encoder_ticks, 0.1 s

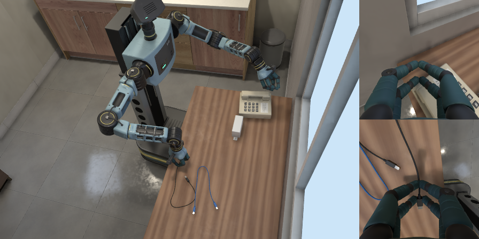R joints 91 95 -105 114 81 -78 -155, 365 -452 53, 0 -5 -100, -100 8 0, 0, tips 19 -5 129, 19 5 130, -19 12 131, -19 -10 131. L joints 52 18 -40 77 33 -65 104, 697 103 131, 67 -24 -71, -34 -94 -1, 0, tips 19 5 130, 19 -8 130, -19 -6 130, -19 7 130. Torso joints 582. Base. Camera 829 -1070 1422, -33 50 -80, 91 40 -13
3087,3127,850,3340,2973,1159,281,0,19,-5,129,19,5,130,-19,12,131,-19,-10,131,2642,2255,1589,2920,2426,1304,3233,0,19,5,130,19,-8,130,-19,-6,130,-19,7,130,582,0,0,2048

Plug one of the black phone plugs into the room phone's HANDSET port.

3088,3098,859,3369,2984,1142,386,0,19,17,116,19,-28,106,-19,-25,107,-19,26,106,2640,2254,1588,2918,2425,1307,3233,0,19,3,130,19,-4,129,-19,-3,129,-19,3,129,582,0,0,2048
